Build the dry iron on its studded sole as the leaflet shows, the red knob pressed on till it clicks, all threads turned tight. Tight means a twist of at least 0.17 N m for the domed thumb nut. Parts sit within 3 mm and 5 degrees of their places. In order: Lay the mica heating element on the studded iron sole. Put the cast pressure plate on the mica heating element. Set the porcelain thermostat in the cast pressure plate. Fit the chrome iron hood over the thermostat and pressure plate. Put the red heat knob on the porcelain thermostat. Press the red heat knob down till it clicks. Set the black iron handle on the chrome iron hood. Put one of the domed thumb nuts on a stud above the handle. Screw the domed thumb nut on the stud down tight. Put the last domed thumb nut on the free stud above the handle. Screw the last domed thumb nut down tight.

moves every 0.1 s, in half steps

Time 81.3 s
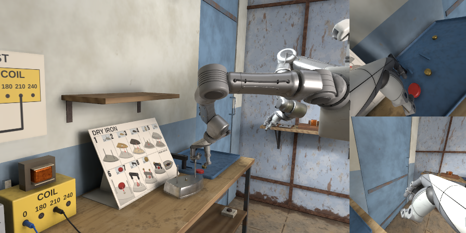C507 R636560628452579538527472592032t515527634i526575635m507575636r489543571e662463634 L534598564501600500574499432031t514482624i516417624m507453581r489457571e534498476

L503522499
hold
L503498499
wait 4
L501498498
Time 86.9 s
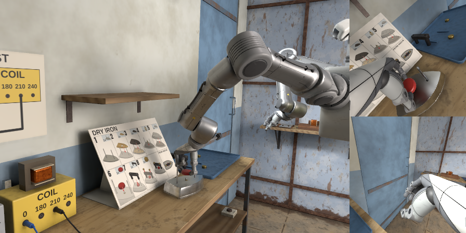C507 R636560628452579538527472592032t515527634i526575635m507575636r489543571e662463634 L515592511501600500567500426023t515476622i517423623m507452570r489455562e551479436

L502504501
hold
hold
hold
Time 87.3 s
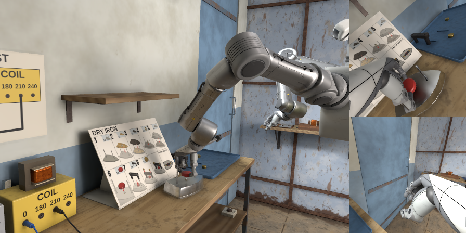C507 R636560628452579538527472592032t515527634i526575635m507575636r489543571e662463634 L515593511500600500567500426023t515476622i517423623m507452570r489455562e551479437

L503506499
L503512499
L503514499
L504512499
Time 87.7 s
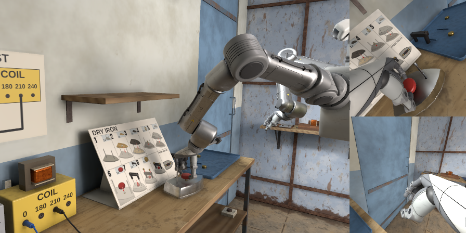C507 R636560628452579538527472592032t515527634i526575635m507575636r489543571e662463634 L514595511501600500567500426023t515476622i517423623m507452570r489455562e550480437

L504512501
L504510501
hold
hold
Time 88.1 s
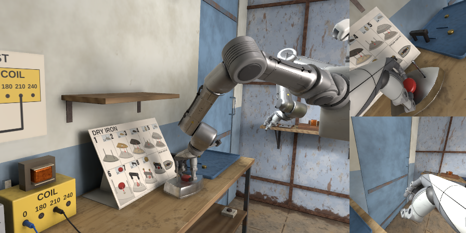C507 R636560628452579538527472592032t515527634i526575635m507575636r489543571e662463634 L514597511500600500567500426023t515476622i517423623m507452570r489455562e549481438

hold
hold
hold
hold
L504500501
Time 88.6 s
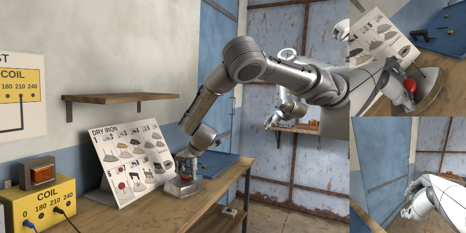C507 R636560628452579538527472592032t515527634i526575635m507575636r489543571e662463634 L514597511500600500567500426023t515476622i517423623m507452570r489455562e549481438

hold
L504498499
hold
hold
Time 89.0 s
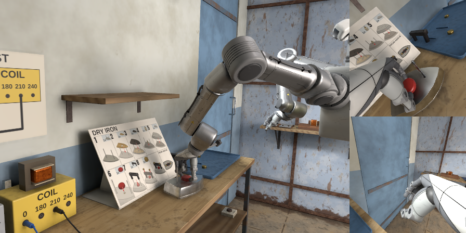C507 R636560628452579538527472592032t515527634i526575635m507575636r489543571e662463634 L515597511500600500567500426023t515476622i517423623m507452570r489455562e549481438

Lt501497499i500503499r500499500
L502498501500502500500t500499500i500501500r500499500
Lt500501500i500499500r500501500
L504496499500498500500r500501500
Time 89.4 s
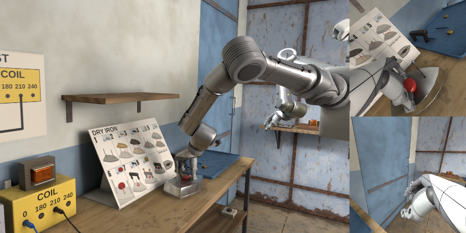C507 R636560628452579538527472592032t515527634i526575635m507575636r489543571e662463634 L514597511501600500567500425024t515477622i517422623m507452570r489454562e549481438

L504488499t500501500i500499500
L504480499t500501500i500499500
L503476499t500504500i500497500
L501478498m500500502r500500501
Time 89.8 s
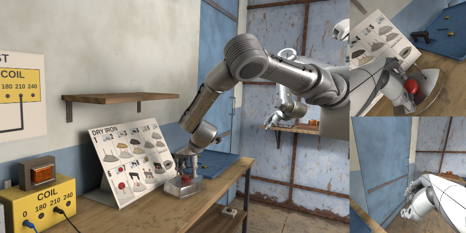C507 R636560628452579538527472592032t515527634i526575635m507575636r489543571e662463634 L515594511501600500567500426027t515479622i517420624m507452570r489455562e550480437

L501484498t500502500m500501506r500501505
L503494499i499499500m500501507r500501506
Lm500500506r500501506
Lm500500504r500500504
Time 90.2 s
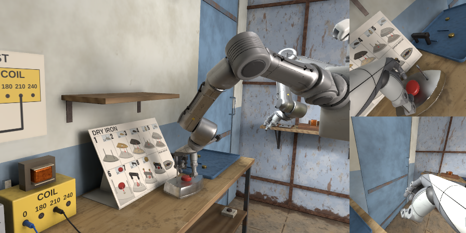C507 R636560628452579538527472592032t515527634i526575635m507575636r489543571e662463634 L514592511501600500567500426029t515481622i516418624m507453577r489457568e551479436

Lt500499500i500502500m500500503r500500503
Lt501495500i501505500m500500502
Lt501492500i501509500
Lt501490500i501510500
